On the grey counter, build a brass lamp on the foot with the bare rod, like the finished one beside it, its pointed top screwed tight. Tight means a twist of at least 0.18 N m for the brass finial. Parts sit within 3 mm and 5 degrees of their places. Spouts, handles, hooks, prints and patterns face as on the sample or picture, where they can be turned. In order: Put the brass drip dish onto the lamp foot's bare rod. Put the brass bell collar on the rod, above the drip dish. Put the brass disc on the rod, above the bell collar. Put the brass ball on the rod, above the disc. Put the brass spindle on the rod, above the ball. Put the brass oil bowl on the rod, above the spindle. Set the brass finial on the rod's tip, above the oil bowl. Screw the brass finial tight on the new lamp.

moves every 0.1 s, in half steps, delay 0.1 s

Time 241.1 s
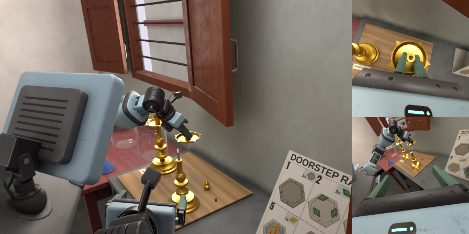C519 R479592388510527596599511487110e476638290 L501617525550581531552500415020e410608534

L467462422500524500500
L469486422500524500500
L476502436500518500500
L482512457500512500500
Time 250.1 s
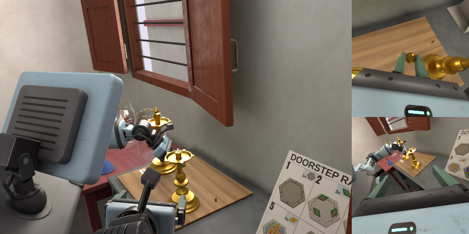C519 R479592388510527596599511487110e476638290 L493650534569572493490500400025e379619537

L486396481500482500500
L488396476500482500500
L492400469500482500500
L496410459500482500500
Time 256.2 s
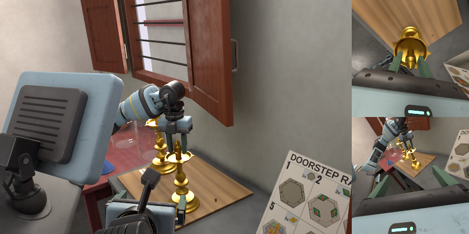C519 R479592388510527596598511486110e476638290 L490623503500600500596500472041e424599527

L500500500500402500500e497490499
L500500500500402500500
L500498500502400499500
L500500500502400499500
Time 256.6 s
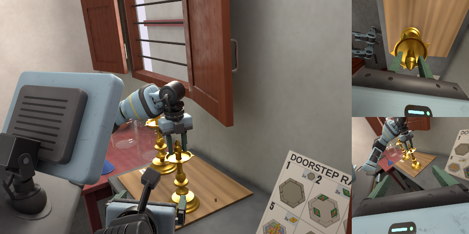C519 R479592388510527596598511486110e476638290 L490623503500600500590500544041e424597527

L500500500499422498500
L500500500499462498500
L500500500500490500500
hold
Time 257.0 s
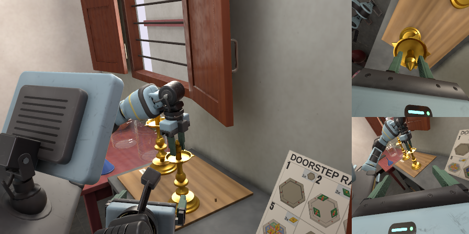C519 R479592388510527596598511486110e476638290 L490623503500600500562500579041e423597527

hold
L500502500500548500473
L500502500500594500500e500500500
L500502500498610501500
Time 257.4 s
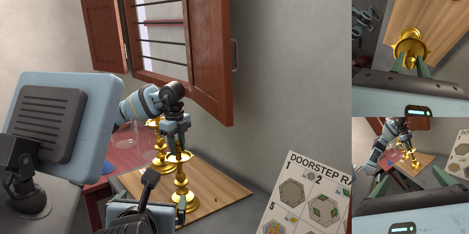C519 R479592388510527596598511486110e476638290 L490623503500600500578500562026e424598527

L500500500498612501500
L500502500500612500500
L500502500500612500500
L498504501501612502500e500500500
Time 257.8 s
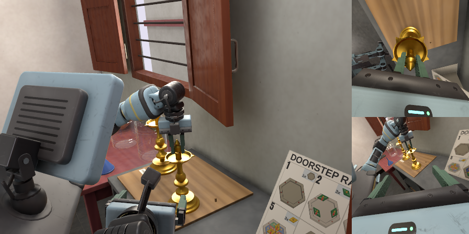C519 R479592388510527596598511486110e476638290 L491623503501600500599499485024e424599527

L498504501501612502500
L498504501501612502500
L498504501501612502500
L498504501501612502500
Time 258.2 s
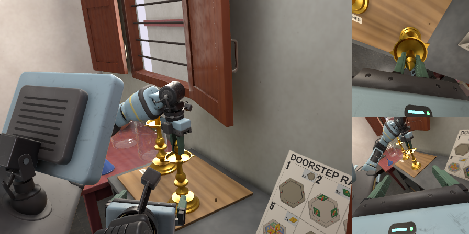C519 R479592388510527596598511486110e476638290 L491623503501600500556499417024e424600527

L498504501501612502500e500500500
L498504501501612502500
L498504501501612502500
L498504501501612502500
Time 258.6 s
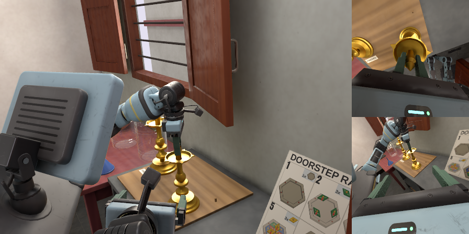C519 R479592388510527596598511486110e476638290 L491623503501600500476500403024e425600528

L498504501501612502500
L498504501501612502500e500500500
L498504501501612502500e496490499
L499504503501612502500
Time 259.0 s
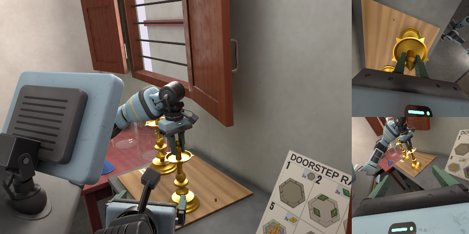C519 R479592388510527596599511486110e476638290 L491623503501600499412500452024e425601528

L499504503501612502500e498498501
L499504503501612502500
L499504503501612502500
L499504503501612502500
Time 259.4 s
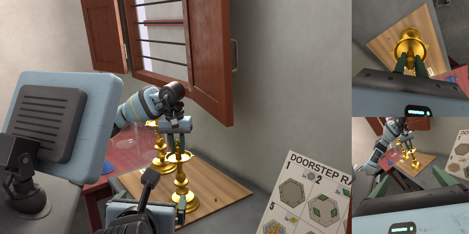C519 R479592388510527596598511486110e476638290 L490623503500600499405501532024e425601528

L499504503501612502500
L501504502501612502500e500502500
L501504502500612500500
L501504502500612500500
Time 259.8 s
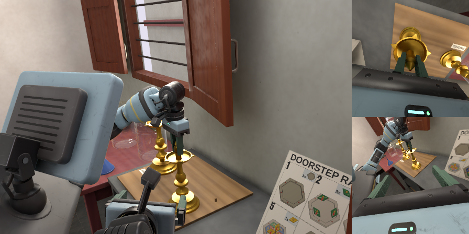C519 R479592388510527596599511486110e476638290 L490623503500600499460501592024e425602528

L501504502501604502500
L500504500500566500500
L500504500500526500500
hold
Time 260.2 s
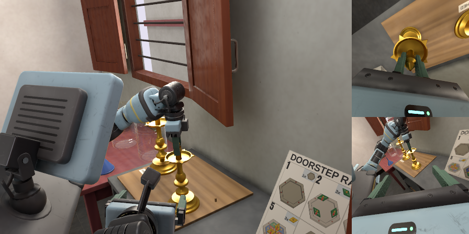C519 R479592388510527596598511486110e476638290 L490623503500600500519500598024e426603528

hold
L500504500500498500515
hold
hold
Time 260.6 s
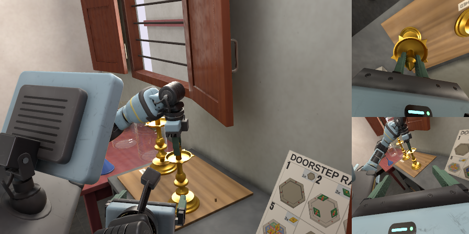C519 R479592388510527596598511486110e476638290 L490623503500600500520500598025e426603528

hold
L502506506501490502500
L500504508501452502500e497490499
L501502504500412500500e492486500
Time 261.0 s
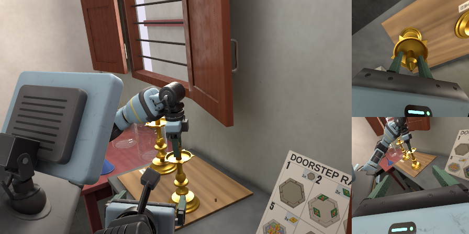C519 R479592388510527596598511486110e476638290 L490624503500600500514500599039e426603527

L500496500501392497500e488482502
L499496498502388499500
L500498500500386500500
L500500500500388500500e496492499
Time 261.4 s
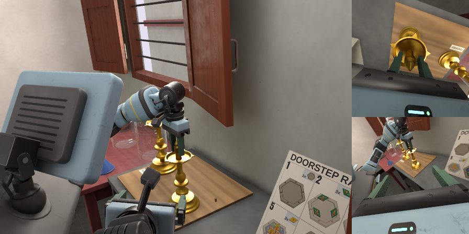C519 R479592388510527596599511487110e476638290 L490624503500600500439500580039e425600528

L500498500500388500500
L500496500502388499500
L500498500502388499500
L500500500501388497500e494490500
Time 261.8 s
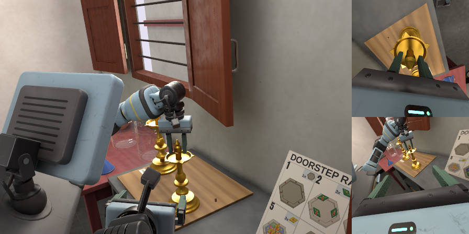C519 R479592388510527596598511486110e476638290 L490623503500600500400500509039e424599527

L500500500499386498500
L500500500500386500500
L500500500500388500500
L500500500502388499500e496490499
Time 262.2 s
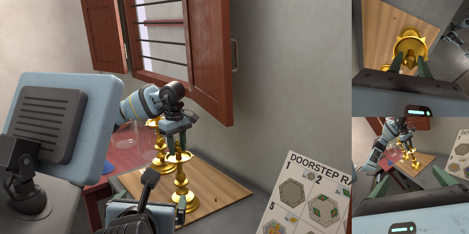C519 R479592388510527596598511486110e476638290 L490623503500600500427500432039e424598527

L500500500502388499500
L500500500500388500500
L500502500500388500500
L500500500502388499500
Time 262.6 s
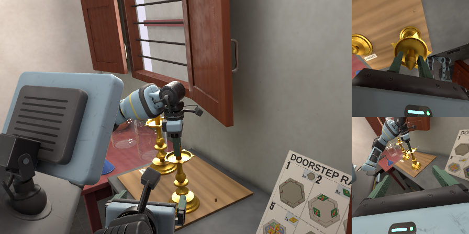C519 R479592388510527596598511486110e476638290 L490623503500600500501500400039e423596527

L500500500502388499500
L500500500501388497500
L500500500499388498500
L500500500500388500500e496490499
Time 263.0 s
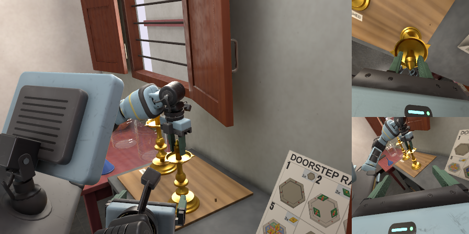C519 R479592388510527596598511486110e476638290 L490623503500600500574500433039e423596527

L500500500500386500500
L500498500502386499500
L500500500500388500500
L500500500500388500500e497488497
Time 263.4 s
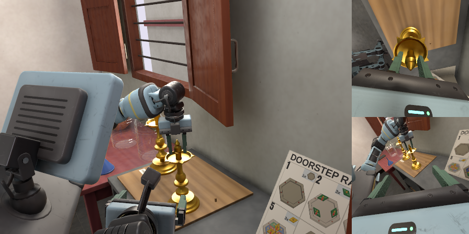C519 R479592388510527596598511486110e476638290 L490623503500600500599500511039e422595527

L500500500500388500500
L500500500502396499500
L500500500500434500500
L500500500500476500500
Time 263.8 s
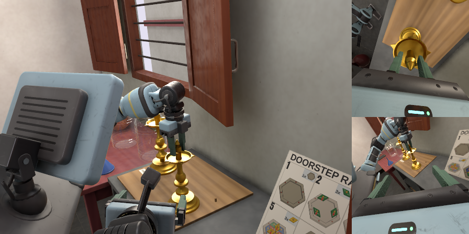C519 R479592388510527596598511486110e476638290 L490623503500600500564500577039e422593527

L500500500500496500500
L500500500
L500500500500508500475
L500500500500546500500
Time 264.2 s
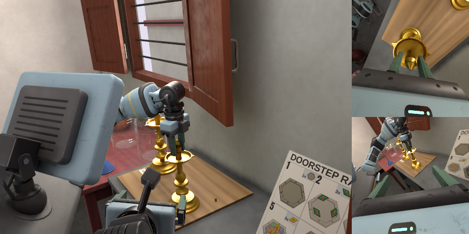C519 R479592388510527596598511486110e476638290 L490623503500600500561500579036e422593527

L500502500500588500500
L500502500498610501500e501506502
L500504500498612501500
L500504500498612501500
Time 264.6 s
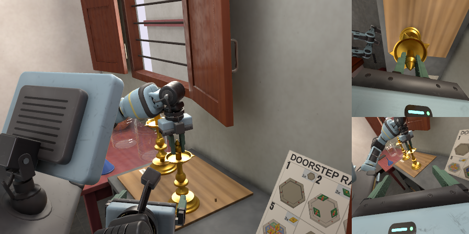C519 R479592388510527596598511486110e476638290 L490623503500600500596499528024e422594527

L498504501499612503500e503508501
L498506501499612503500
L498506501499612503500
L498506501499614503500e503506501
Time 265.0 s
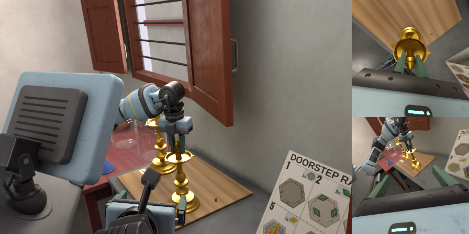C519 R479592388510527596598511486110e476638290 L491623503501600500585499448024e423596527

L498506501499614503500
L498506501501612502500
L498506501501612504500e502504499
L498506501501612504500
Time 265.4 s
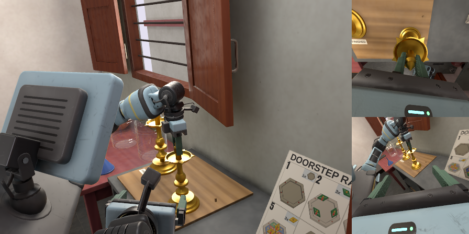C519 R479592388510527596598511486110e476638290 L491623503501600500519499402024e423597527

L498506501501612504500
L498506501501612504500
L496506501501612504500e502502499
L498506501501612502500
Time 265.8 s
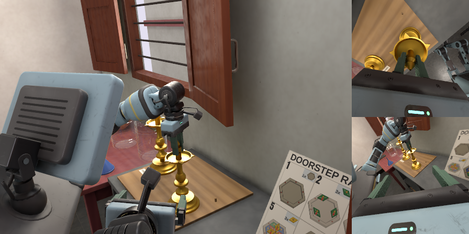C519 R479592388510527596598511486110e476638290 L491623503501600499440500420024e424599527

L499506503503614501500
L499506503503614501500
L499506503503612501500e503506501
L499506503503612501500
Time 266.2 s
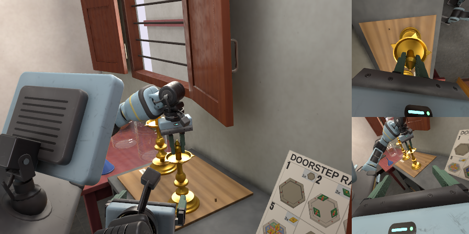C519 R479592388510527596598511486110e476638290 L491623503501600499400501491024e424600528

L499506503503612501500
L499506503503612501500e500502500
L499506503502612499500
L501506502502612499500
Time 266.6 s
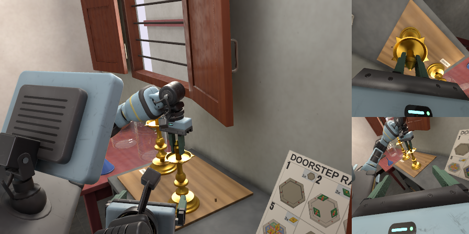C519 R479592388510527596598511486110e476638290 L490623503500600499426501567024e425600528

L501506502502612499500
L501506502500612500500e500502500
L501506502500606500500
L500506500500566500500
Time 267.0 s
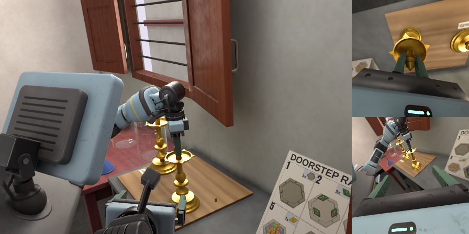C519 R479592388510527596598511486110e476638290 L490623503500600499499501600024e425601527

L500506500500524500500
hold
hold
L500506500500500500515
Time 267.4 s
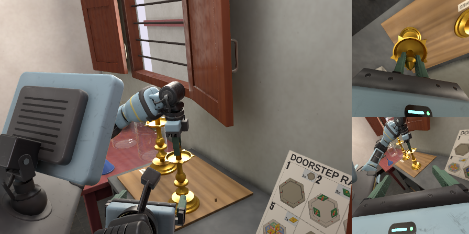C519 R479592388510527596598511486110e476638290 L490623503500600500520500598024e425601527

hold
hold
hold
L500500500500490500500
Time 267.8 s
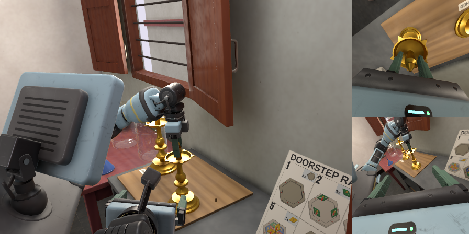C519 R479592388510527596598511486110e476638290 L490624503500600500520500598039e425602528

L500500500500452500500
L500498500502412499500
L500498500502392499500e497490499
L500498500500388500500
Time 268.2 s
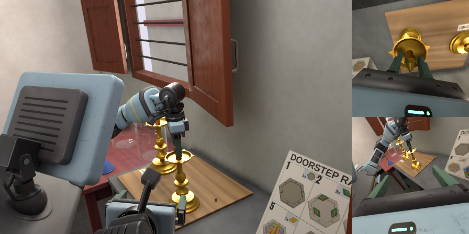C519 R479592388510527596598511486110e476638290 L490624503500600500476500597039e425602528

L500498500499388498500
L500498500499388498500
L500498500500388500500e498494501
L500498500500388500500
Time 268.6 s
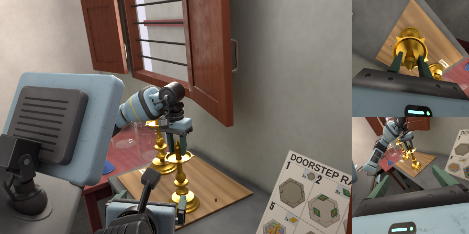C519 R479592388510527596598511486110e476638290 L490624503500600500412500548039e425601528

L500500500502388499500
L500502500502388499500e497492499
L500500500500388500500
L500498500500388500500
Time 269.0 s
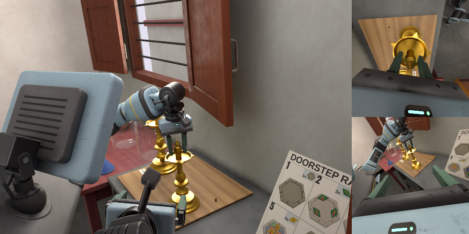C519 R479592388510527596598511486110e476638290 L490624503500600500405500467039e424599527

L500500500500388500500
L500500500502388499500e496492499
L500500500502386499500
L500498500501386497500
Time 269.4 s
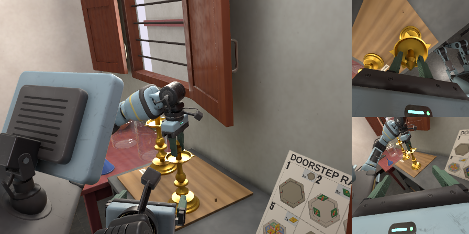C519 R479592388510527596598511486110e476638290 L490624503500600500461500408039e424598527

L500500500499388498500
L500500500500388500500e496490499
L500502500500388500500
L500500500502388499500
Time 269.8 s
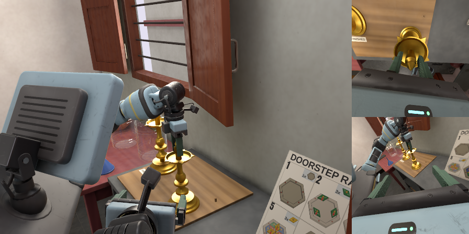C519 R479592388510527596599511487110e476638290 L490623503500600500542500409039e423597527

L500500500500388500500
L500500500500388500500e497492499
L500500500500388500500
L500500500502388499500
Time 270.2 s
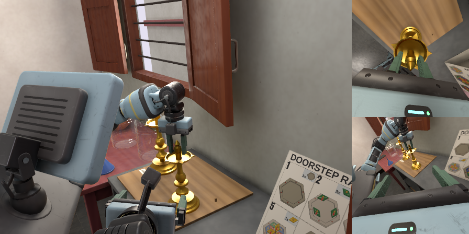C519 R479592388510527596598511486110e476638290 L490624503500600500595500470039e423596527

L500500500502388499500e497488497
L500500500500388500500
L500498500500388500500
L501500502500394500500
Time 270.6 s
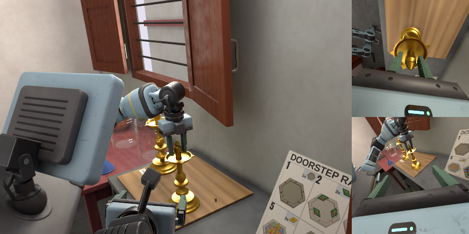C519 R479592388510527596598511486110e476638290 L490623503500600500587500550039e422594527

L500500500500432500500
L500500500
hold
hold
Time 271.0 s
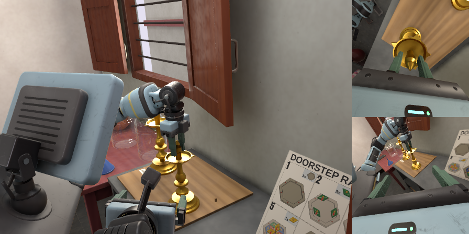C519 R479592388510527596598511486110e476638290 L490623503500600500560500580039e422594527

L500502500500546500475
L500502500500592500500e501504502
L500502500500612500500
L500502500500612500500
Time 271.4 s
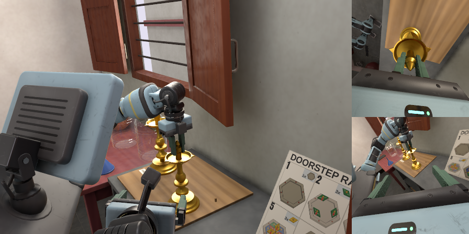C519 R479592388510527596598511487110e476638290 L490624503500600500588500547025e422594527

L500502500500612500500e500502500
L500502500498612501500
L498504501499612503500
L498504501499614503500
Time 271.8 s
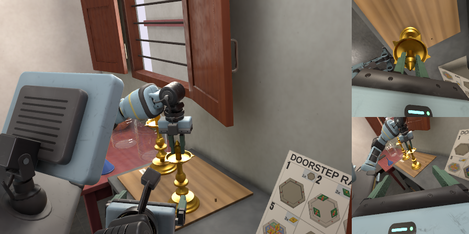C519 R479592388510527596598511486110e476638290 L491624503501600500594499467024e422595527

L498504501499614503500
L498504501499612503500e501506502
L498504501499612503500
L498504501501612502500
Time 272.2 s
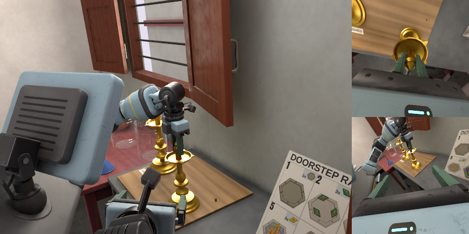C519 R479592388510527596598511486110e476638290 L491624503501600500539499408024e423597527

L498504501501612502500e502502499
L498504501501612504500
L498504501501612504500
L498504501501614504500
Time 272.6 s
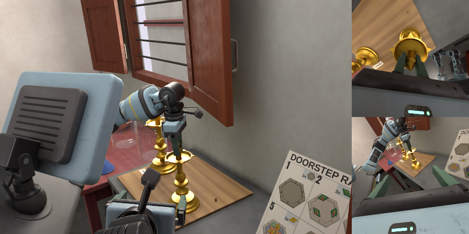C519 R479592388510527596598511486110e476638290 L491624503501600499458500409024e423598528

L498504501501614502500e502502499
L498504501501612502500
L499504503501612502500
L499504503503612501500
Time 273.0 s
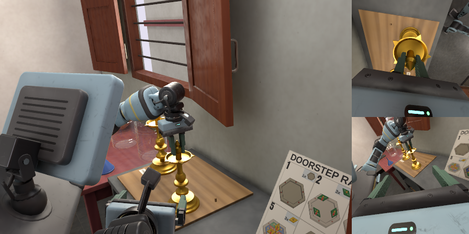C519 R479592388510527596598511486110e476638290 L491624503501600499405501470024e424599528

L499504503503612501500e502500499
L499504503503612501500
L499504503503612501500
L499504503503612501500
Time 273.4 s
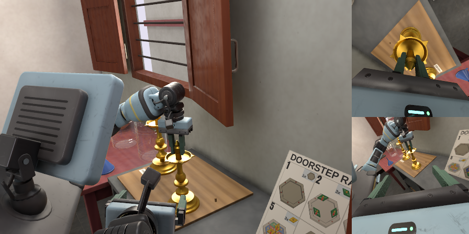C519 R479592388510527596598511486110e476638290 L490624503501600499414501550024e424600528

L501504502503614501500
L501504502502614499500e502500499
L501504502502612499500
L501504502502604499500
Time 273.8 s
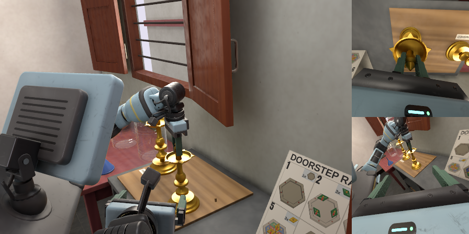C519 R479592388510527596599511486110e476638290 L490624503500600499480501598024e425601528

L501504502502566499500
L500504500502524499500
hold
hold
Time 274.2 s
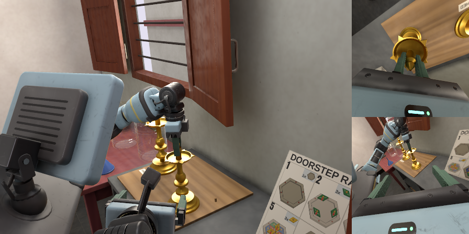C519 R479592388510527596598511486110e476638290 L490624503500600499519501598024e425602528

L500504500502500499515
hold
hold
L500504500
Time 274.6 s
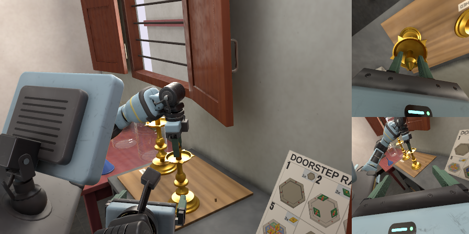C519 R479592388510527596598511486110e476638290 L490624503500600500520500598039e425602528

L500500500500474500500
L500500500500430500500
L500498500500400500500e496490499
L500498500500390500500
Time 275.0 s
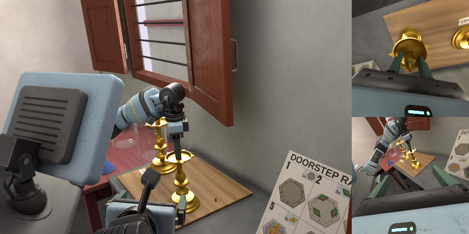C519 R479592388510527596598511486110e476638290 L490625503500600500486500599039e425602528

L500496500502388499500
L500498500502386499500
L500498500499386498500e496494501
L500498500499388498500
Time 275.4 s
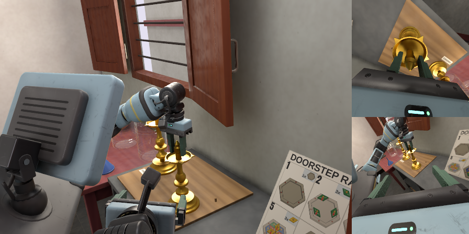C519 R479592388510527596598511486110e476638290 L490624503500600500417500556039e425601527

L500498500500388500500
L500502500500388500500e497490499
L500500500502388499500
L500498500502388499500
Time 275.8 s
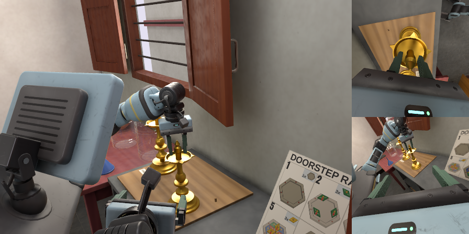C519 R479592388510527596598511486110e476638290 L490624503500600500403500477039e424599528

L500500500500388500500
L500502500500388500500
L500500500500388500500e497490499
L500500500502388499500
